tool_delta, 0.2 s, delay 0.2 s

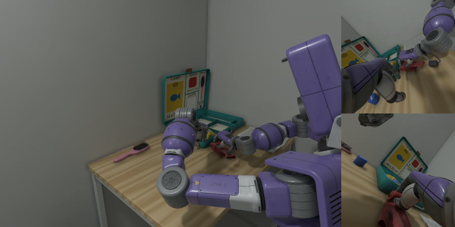R 238 550 1047, -22 79 58, -35 -61 71, 3, tips 16 41 123, 21 59 125, 4 58 125, -13 53 122. L 128 459 896, 8 98 15, -46 17 -87, 39, tips 15 -20 124, 21 -74 125, 4 -74 125, -13 -75 122. Base. Camera 581, -1 33 94, 100 2 0

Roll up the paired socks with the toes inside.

R500496499500500500497t501509497i500491497m500496498r500500500 L500500500500500500501t500500500i500501500m500500500r500500500 B500500500
